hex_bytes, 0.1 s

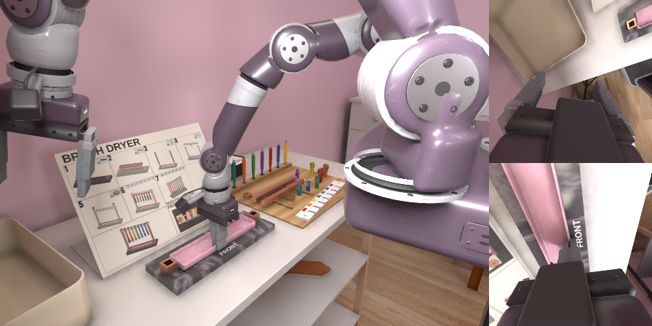R -66 447 651, 1 100 0, 74 0 -67, 2. L -277 166 390, -25 97 3, 95 25 18, 94. Base. Camera 486, 0 35 94, 100 1 0

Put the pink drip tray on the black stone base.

8007FE80A800800800FFF800800800800800800000800800800
